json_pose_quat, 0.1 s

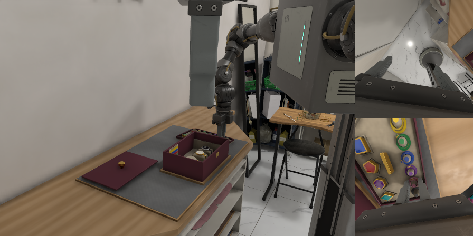R 243 -457 28, 0 0 -100, -58 -82 0, 22. L 396 511 492, 0 0 -100, 0 -100 0, 110. Base. Camera 408 815 552, 3 -95 -32, -100 -4 2
{"right": {"position": [0.243, -0.457, 0.028], "rotation": [0.000, -0.953, 0.302, -0.001], "gripper": 0.022}, "left": {"position": [0.396, 0.511, 0.492], "rotation": [0.000, 1.000, 0.000, 0.000], "gripper": 0.110}, "base": [0.000, 0.000, 0.000]}

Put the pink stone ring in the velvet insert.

{"right": {"position": [0.244, -0.457, 0.028], "gripper": 0.037}, "left": {"position": [0.396, 0.512, 0.492]}}
